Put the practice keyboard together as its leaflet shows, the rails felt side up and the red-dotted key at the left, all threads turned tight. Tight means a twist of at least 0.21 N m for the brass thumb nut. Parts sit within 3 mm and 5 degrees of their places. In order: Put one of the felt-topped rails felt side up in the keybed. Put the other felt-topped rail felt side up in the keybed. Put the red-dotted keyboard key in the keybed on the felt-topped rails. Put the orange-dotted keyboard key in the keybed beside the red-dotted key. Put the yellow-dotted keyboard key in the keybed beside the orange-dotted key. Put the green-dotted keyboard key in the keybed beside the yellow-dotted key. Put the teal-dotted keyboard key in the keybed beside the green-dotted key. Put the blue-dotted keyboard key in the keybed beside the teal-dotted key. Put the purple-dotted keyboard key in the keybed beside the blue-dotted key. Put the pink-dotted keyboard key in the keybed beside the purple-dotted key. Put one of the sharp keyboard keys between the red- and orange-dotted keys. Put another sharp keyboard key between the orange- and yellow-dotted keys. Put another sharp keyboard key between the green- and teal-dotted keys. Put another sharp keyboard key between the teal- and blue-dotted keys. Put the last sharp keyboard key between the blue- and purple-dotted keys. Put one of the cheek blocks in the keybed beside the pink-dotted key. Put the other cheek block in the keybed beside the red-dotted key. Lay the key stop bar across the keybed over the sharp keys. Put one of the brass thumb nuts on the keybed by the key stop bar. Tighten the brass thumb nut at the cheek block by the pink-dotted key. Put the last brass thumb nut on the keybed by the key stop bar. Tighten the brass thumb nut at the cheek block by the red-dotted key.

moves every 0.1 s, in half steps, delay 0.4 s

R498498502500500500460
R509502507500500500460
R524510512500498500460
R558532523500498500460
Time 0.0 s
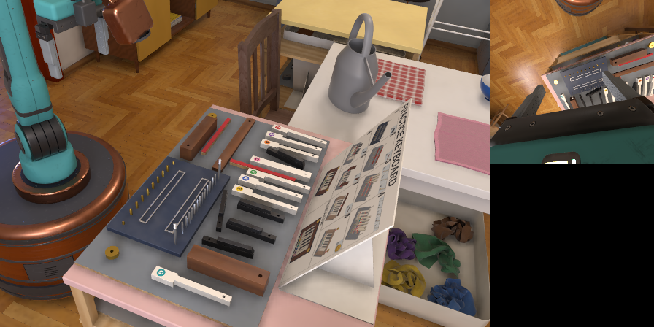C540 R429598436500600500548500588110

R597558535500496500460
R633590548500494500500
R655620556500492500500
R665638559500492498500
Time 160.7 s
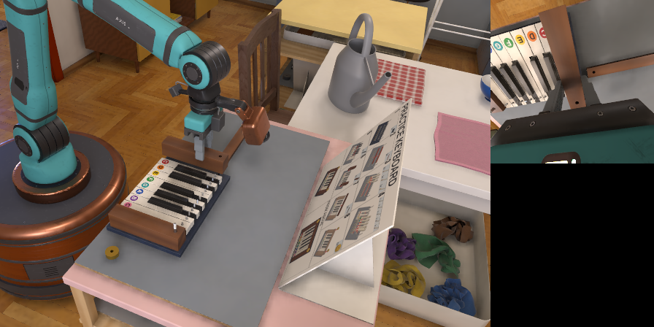C540 R487662451500600500537500593033

R498510500
R498512500
R498512500
R498510502
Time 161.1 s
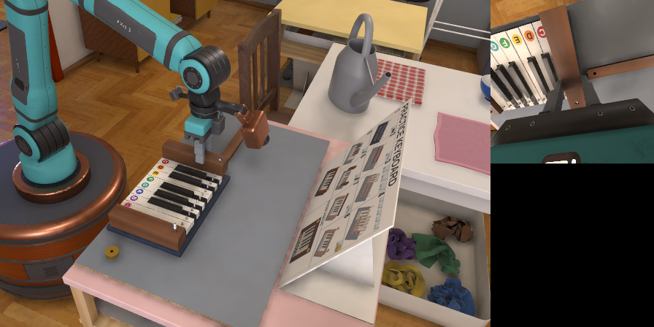C540 R487664451500600500537500593033

R498510502
R498510502
R500512500
R500510500
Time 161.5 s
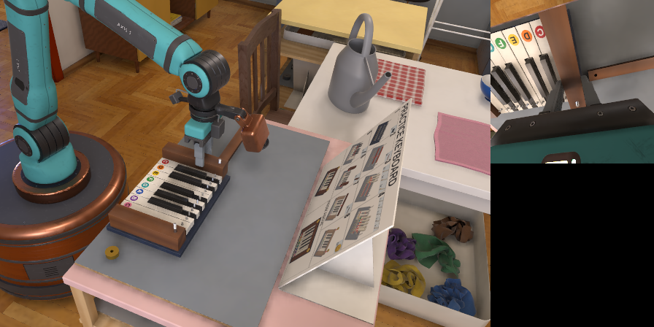C540 R487667451500600500537500593033

R498506500
hold
hold
hold
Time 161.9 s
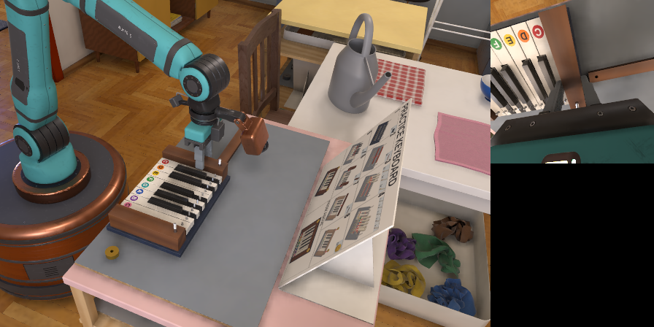C540 R487669451500600500537500593033

R498498502500500500510
R498498502500500500506
hold
hold
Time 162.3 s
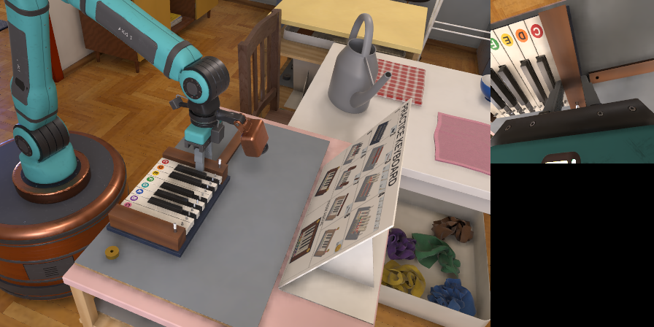C540 R487670451500600500537500593033

hold
R498496500
R498490500
R498482500
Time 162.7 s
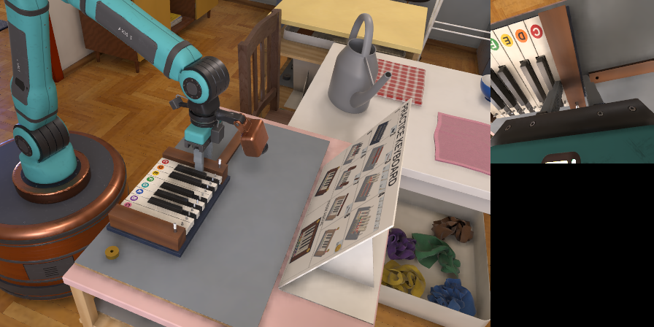C540 R487670451500600500537500593039

R500476500
R500474502500498500500
R503478508500488500500
R508482515500470500500
R517486528500442500500
R525488543500412500500
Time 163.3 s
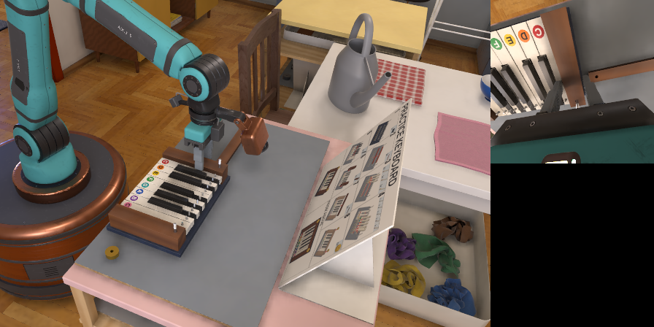C540 R487667451500600500537500593039

R531490556500388500500
R536492563500374500500
R538496563500370500500
R538502563500368500500
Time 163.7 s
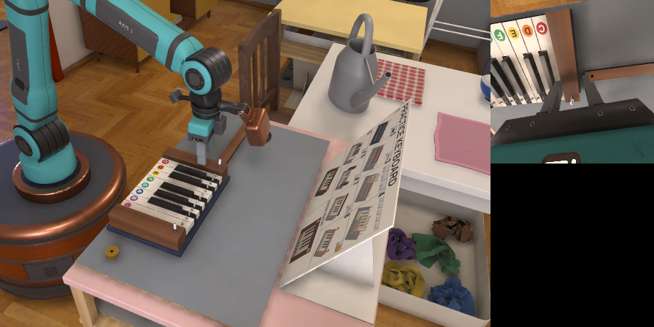C540 R489665454500600500517500599039

R535506557500378500500
R531508552502394500500
R522514539502422500500
R512522524502452500500
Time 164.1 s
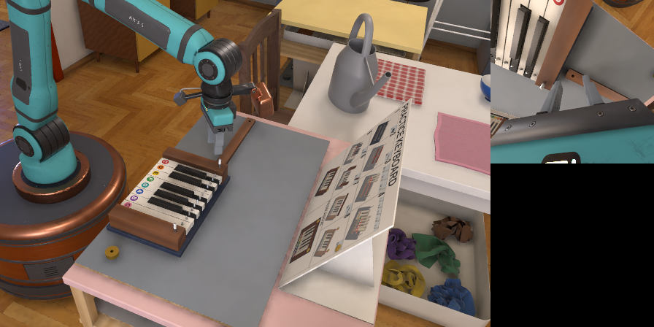C540 R495664463500600500448500586039

R504524512500476500500
R501520504
R500512500
hold
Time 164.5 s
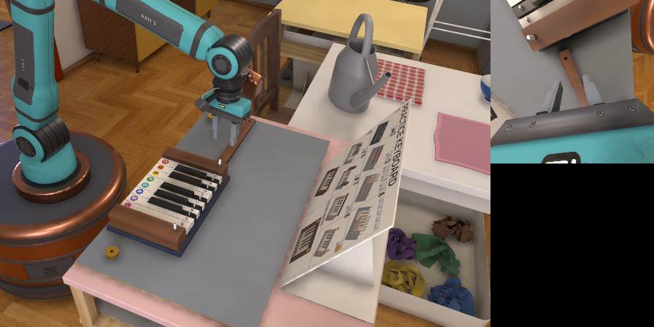C540 R500666472500600500409500542039

R498500500
hold
hold
R498512500
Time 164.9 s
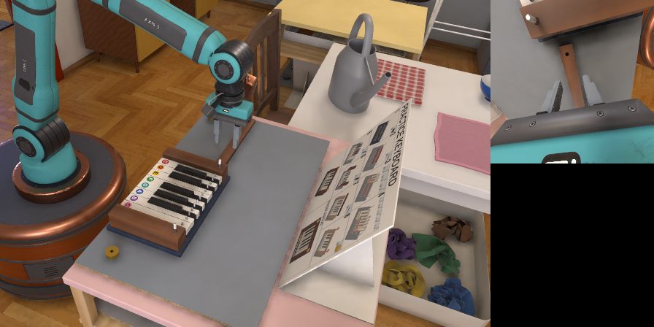C540 R501669472500600500407500536039

R498526500
R498542500
R498548500
R498544500
R498532500
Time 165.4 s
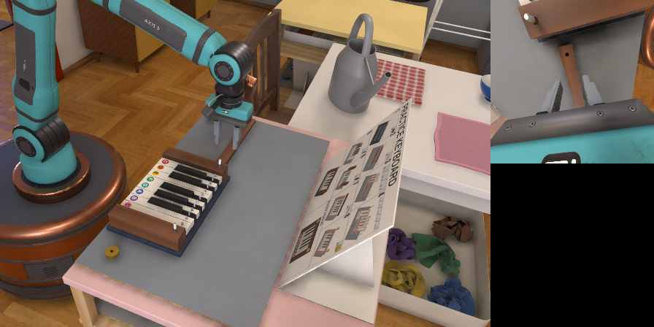C540 R501671472500600500407500536039

R498518500
hold
hold
hold
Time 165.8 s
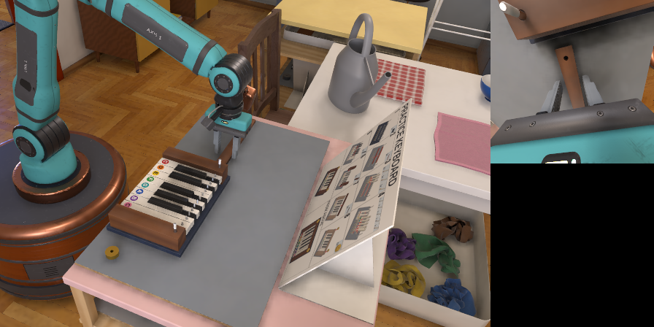C540 R501679472500600500407500536039

R498496500500502500461
hold
hold
hold
R500496500
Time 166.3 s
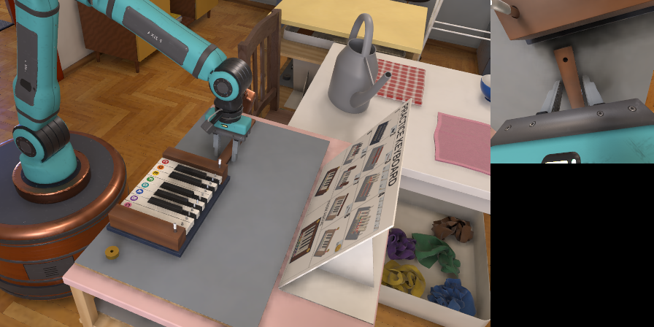C540 R501680472500600500407500536039

R500482500
R498464500
R495432495
R492402485
R488380461
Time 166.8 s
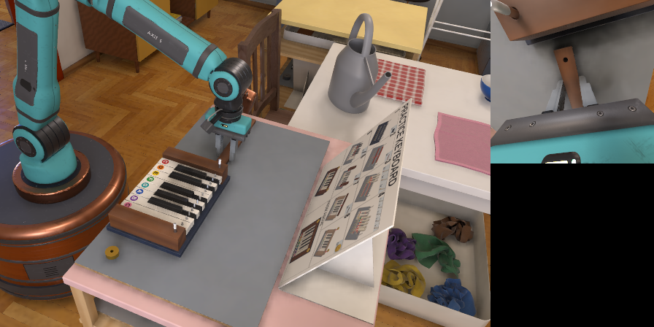C540 R501680472500600500407500537027

R480374436
R470400401
R459432373
R454466349500500500500
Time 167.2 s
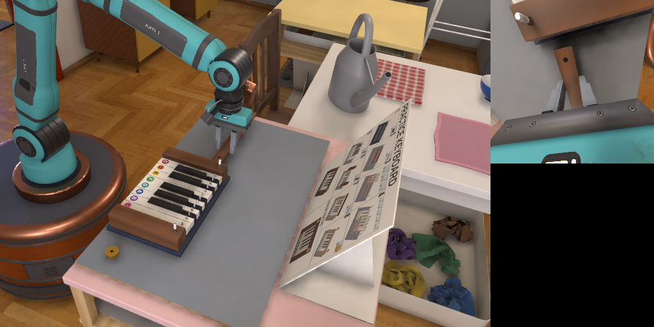C540 R500669471500600500407500537027

R449482336
R446496328
R446506328
R450516338
